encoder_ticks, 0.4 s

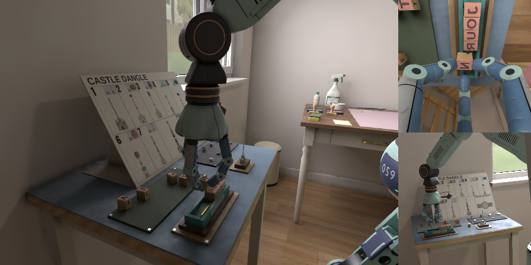R joints -18 44 81 -3 48 -111, 547 180 82, 0 0 -100, -65 76 0, 21, tips 0 -20 146, 17 10 147, -14 8 145. Torso joints 283. Camera 513 582 296, 10 -95 -28, -99 -10 1
1849,2549,2965,2016,2598,785,21,0,-20,146,17,10,147,-14,8,145,283

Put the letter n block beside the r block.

1837,2559,2984,2013,2570,805,6,0,-18,146,13,7,145,-14,8,145,283
